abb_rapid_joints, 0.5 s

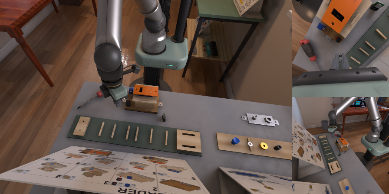R joints 40 30 38 102 -22 56 -125, 537 -94 840, 0 0 -100, 74 67 0, 8. Torso joints 368. Camera 874 52 1359, -59 -6 -80, -14 99 3
MoveAbsJ [39.7,29.6,38.2,101.7,-21.6,56.2,-124.9], vmax, fine, tool0;
g_MoveTo 7.8;
Set_torso [368.1];

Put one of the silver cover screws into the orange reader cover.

MoveAbsJ [47.4,17.9,50.0,111.7,-16.0,57.7,-148.9], vmax, fine, tool0;
g_MoveTo 0.0;
